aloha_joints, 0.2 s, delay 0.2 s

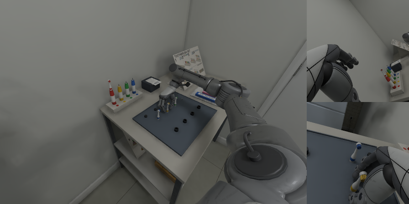R joints 49 65 -41 69 118 -92 -68, 602 -453 33, -23 5 -97, 12 99 3, 30, tips 15 27 134, 26 74 135, 7 74 135, -11 43 71. L joints 41 31 24 133 79 -93 3, 561 224 369, 42 -51 -75, -44 61 -66, 104, tips 9 10 133, 25 -112 135, 6 -113 135, -11 -113 131. Torso joints 684. Base. Head -32 37. Camera 129 -47 557, 67 -42 -61, -53 -85 0
[0.722, 0.535, 0.411, 2.325, 1.384, -1.624, 0.058, 1.00, 0.009, 0.010, 0.133, 0.025, -0.112, 0.135, 0.006, -0.113, 0.135, -0.011, -0.113, 0.131, 0.859, 1.139, -0.718, 1.196, 2.051, -1.605, -1.194, 0.29, 0.015, 0.027, 0.134, 0.026, 0.074, 0.135, 0.007, 0.074, 0.135, -0.011, 0.043, 0.071, 0.684, 0.000, 0.000, 0.000, -0.560, 0.647]

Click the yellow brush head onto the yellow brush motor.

[0.722, 0.535, 0.411, 2.325, 1.384, -1.624, 0.057, 1.00, 0.009, 0.010, 0.133, 0.025, -0.112, 0.135, 0.006, -0.113, 0.135, -0.011, -0.113, 0.131, 0.855, 1.138, -0.718, 1.198, 2.048, -1.600, -1.196, 0.24, 0.016, 0.031, 0.134, 0.026, 0.070, 0.135, 0.007, 0.069, 0.135, -0.011, 0.043, 0.071, 0.684, 0.000, 0.000, 0.000, -0.559, 0.647]
